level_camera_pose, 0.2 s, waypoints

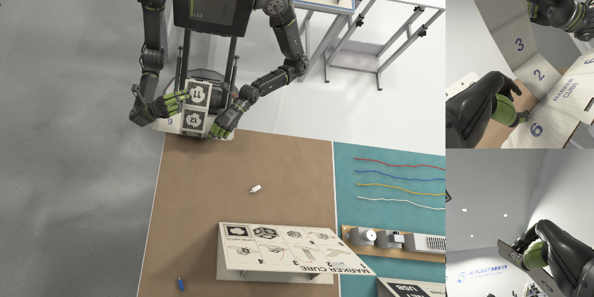R -23 894 531, 93 -21 31, -4 -88 -48, 0, tips 17 36 124, 24 50 126, 6 48 124, -10 43 56, -22 42 51. L 84 1068 451, -40 76 -52, 46 65 60, 22, tips 15 -22 125, 15 -73 125, 6 -43 74, -10 -40 66, -21 -39 59. Base. Camera 1101, 11 93 35, 99 -12 0
R494724383593479531496412452000t500500500i500500500m500500500r500500500l500500500 L521767363460576448546565560022t500500500i500500500m500500500r500500500l500500500 B500500500

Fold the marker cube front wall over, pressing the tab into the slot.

R495727387593488535498404473000t498514495i497490496m500499500r500499500 L521769363461576449546565561040t500519500l501500500
